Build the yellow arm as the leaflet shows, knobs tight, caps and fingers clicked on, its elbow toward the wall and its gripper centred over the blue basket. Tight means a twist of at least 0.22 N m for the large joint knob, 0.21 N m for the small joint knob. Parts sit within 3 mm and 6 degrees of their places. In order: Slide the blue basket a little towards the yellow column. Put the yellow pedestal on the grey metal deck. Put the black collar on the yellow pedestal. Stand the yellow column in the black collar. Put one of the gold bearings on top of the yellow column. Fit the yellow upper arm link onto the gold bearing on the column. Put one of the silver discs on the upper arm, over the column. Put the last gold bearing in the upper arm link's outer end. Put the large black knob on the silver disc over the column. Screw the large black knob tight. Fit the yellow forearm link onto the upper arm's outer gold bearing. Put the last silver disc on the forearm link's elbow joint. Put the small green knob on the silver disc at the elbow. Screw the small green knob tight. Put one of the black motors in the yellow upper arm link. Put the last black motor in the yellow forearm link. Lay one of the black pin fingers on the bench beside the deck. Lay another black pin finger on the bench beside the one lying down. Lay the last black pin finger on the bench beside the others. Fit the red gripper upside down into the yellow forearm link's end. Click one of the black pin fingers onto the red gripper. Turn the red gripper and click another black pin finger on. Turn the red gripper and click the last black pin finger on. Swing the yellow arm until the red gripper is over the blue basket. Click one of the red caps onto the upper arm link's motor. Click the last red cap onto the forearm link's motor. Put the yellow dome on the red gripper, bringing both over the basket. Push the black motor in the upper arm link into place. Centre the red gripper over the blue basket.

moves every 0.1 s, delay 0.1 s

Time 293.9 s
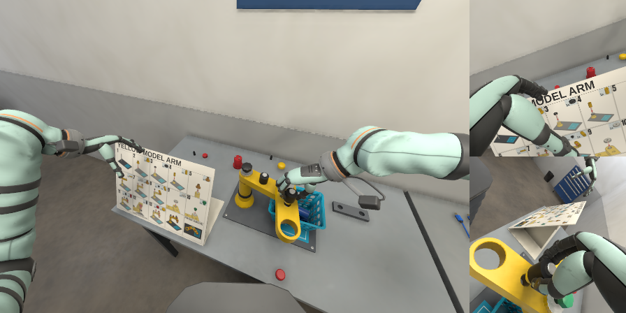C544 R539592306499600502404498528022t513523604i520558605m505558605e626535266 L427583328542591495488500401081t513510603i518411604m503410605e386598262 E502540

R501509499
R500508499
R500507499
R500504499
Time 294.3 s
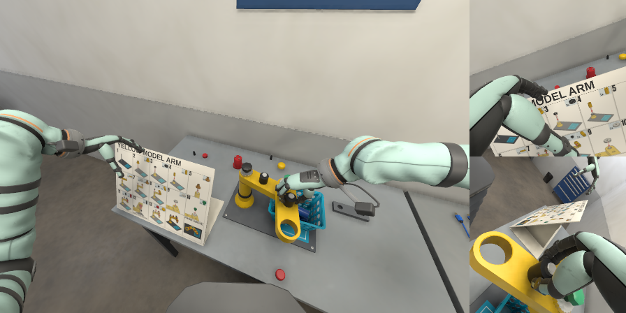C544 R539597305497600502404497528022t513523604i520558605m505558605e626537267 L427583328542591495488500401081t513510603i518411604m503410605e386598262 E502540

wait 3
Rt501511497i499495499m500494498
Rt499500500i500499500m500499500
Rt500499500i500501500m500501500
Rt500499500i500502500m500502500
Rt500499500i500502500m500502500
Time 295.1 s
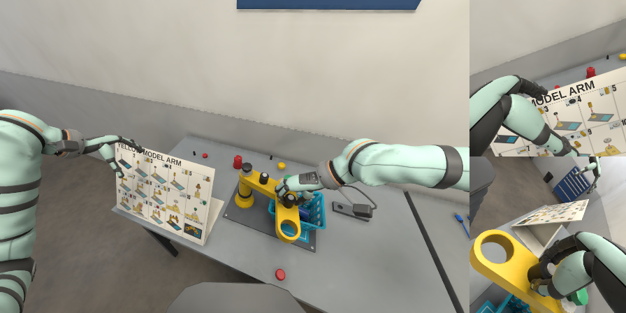C544 R539599306497600502404497528026t513521604i520559605m505560605e626538267 L427583328542591495488500401081t513510603i518411604m503410605e386598262 E502540

Rt500498500i500503500m500503500
Rt500494500i500504500m500505500
Rm500503500
Rm500501500
Rt500499500
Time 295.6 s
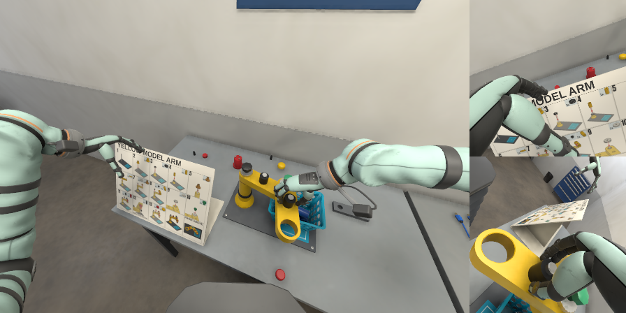C544 R539599305497600502404497528033t513517604i520563605m505564605e626538267 L427583328542591495488500401081t513510603i518411604m503410605e386598262 E502540

R500494499t500495500i500505500m501504500
R500484499t500495500
R500474503
R500467510
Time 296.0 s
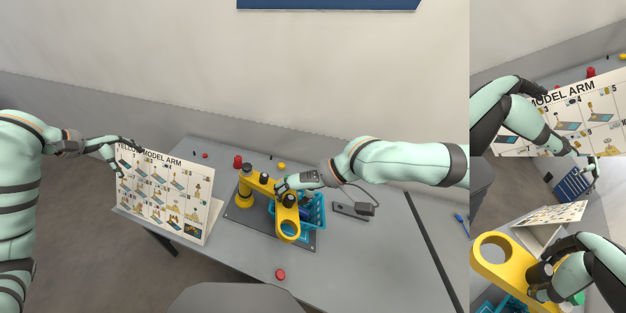C544 R539596305497600502404497528043t512512604i520567605m505567605e626536266 L427583328542591495488500401081t513510603i518411604m503410605e386598262 E502540

R501466520
R503469527
R504475527
R504482521
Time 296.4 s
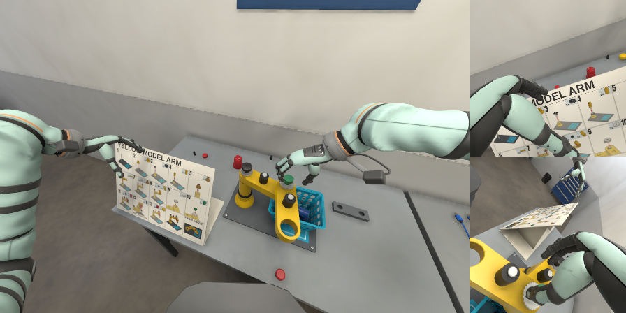C544 R540582314497600502404497528045t512510604i520568605m506568605e624532268 L427583328542591495488500401081t513510603i518411604m503410605e386598262 E502540

R504489513
R502495504
hold
hold
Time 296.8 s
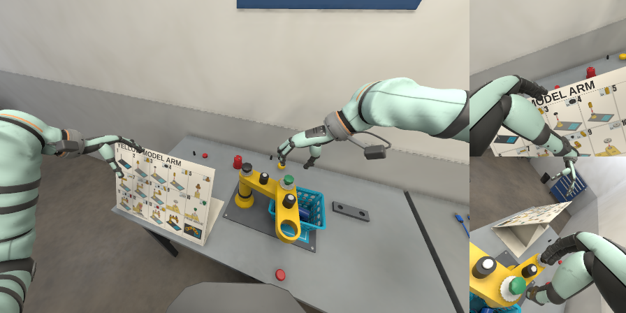C544 R541577320497600502404497528045t512510604i520568605m506568605e623532270 L427583328542591495488500401081t513510603i518411604m503410605e386598262 E502540

hold
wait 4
Rt500499500i499501500
Rt500495501i498506501m499491496
Rt500488501i496514501m498475483
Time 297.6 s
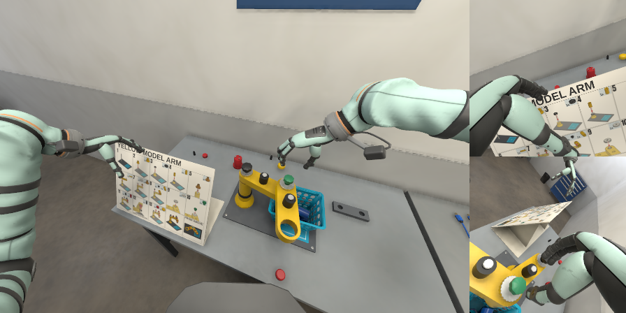C544 R541577320497600502404497528046t512510604i520569605m506568605e623532270 L427583328542591495488500401081t513510603i518411604m503410605e386598262 E502540

Rt500483499i495515499m499471467
Rt501485498i495513497m501480464
Rm501492479
Ri498505498m501498492
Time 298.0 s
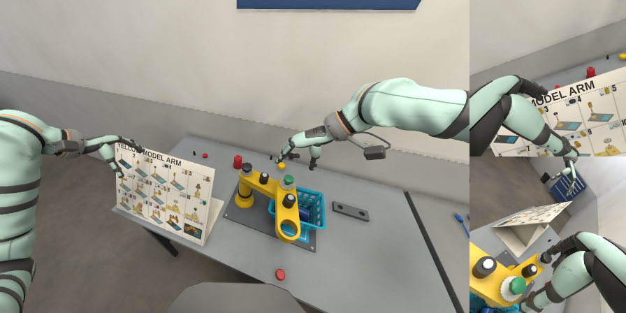C544 R541577320497600502404497528053t512496605i516583606m504540580e623532270 L427583328542591495488500401081t513510603i518411604m503410605e386598262 E502540

Rm500500496
hold
B501502502
Rm500500499 B505510510
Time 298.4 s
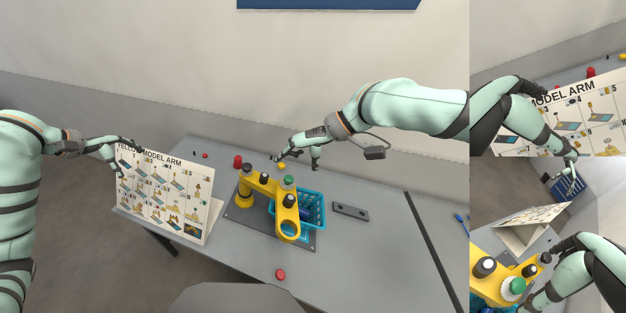C544 R541577320497600502404497528060t513490603i513587604m505536563e623532270 L427583328542591495488500401081t513510603i518411604m503410605e386598262 E502540

B511521520
B517532531
R492500503500500499500 B522541540
B525549547
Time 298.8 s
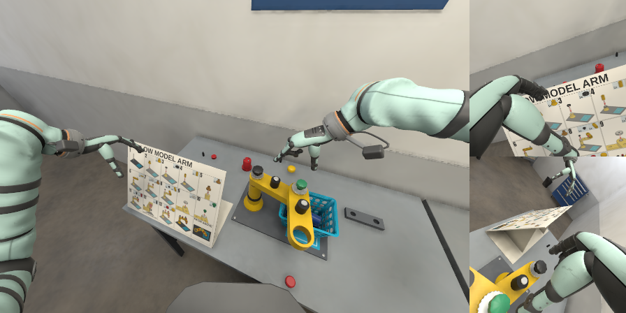C544 R540577321496600502404496528060t513490603i513587605m505537563e619532273 L426582329541591496488501401081t513510603i518411604m503410605e383598263 E502540

B526553551
R499497497 B527554552
B526553551
R502498496 B524549547
